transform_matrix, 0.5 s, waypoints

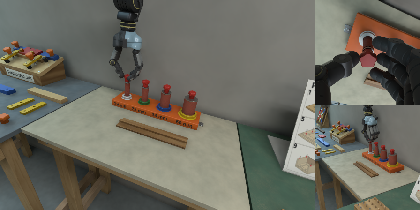R 709 -201 147, 1 0 -100, 8 -100 0, 28, tips 0 -26 176, 30 16 176, 0 26 179, -30 16 176. Camera 49 -370 384, 87 2 -49, 9 -99 12
matrix: 0.997 0.080 0.006 0.709 0.081 -0.997 -0.003 -0.201 0.006 0.004 -1.000 0.147; gripper: 0.028; thumb: 0.000 -0.026 0.176; index: 0.030 0.016 0.176; middle: 0.000 0.026 0.179; ring: -0.030 0.016 0.176

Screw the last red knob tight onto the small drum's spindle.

matrix: 0.647 0.763 0.008 0.710 0.763 -0.647 0.000 -0.200 0.005 0.006 -1.000 0.147; gripper: 0.038; thumb: 0.000 -0.031 0.176; index: 0.030 0.027 0.178; middle: 0.000 0.029 0.178; ring: -0.030 0.027 0.178
